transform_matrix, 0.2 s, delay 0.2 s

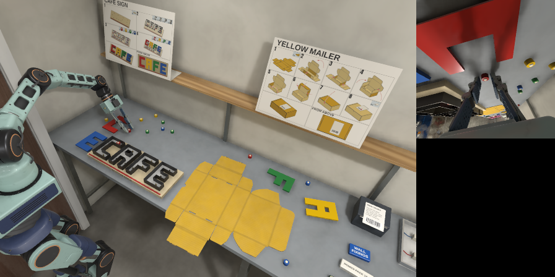R 617 107 805, 0 -61 -80, 100 1 0, 29. Base. Camera -151 -836 1760, 66 36 -66, 52 -85 5
matrix: -0.006 1.000 0.002 0.617 0.796 0.006 -0.606 0.107 -0.606 -0.002 -0.796 0.805; gripper: 0.029
base: 0.000 0.000 0.000

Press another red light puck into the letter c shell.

matrix: -0.006 1.000 -0.006 0.617 0.947 0.003 -0.321 0.103 -0.321 -0.008 -0.947 0.805
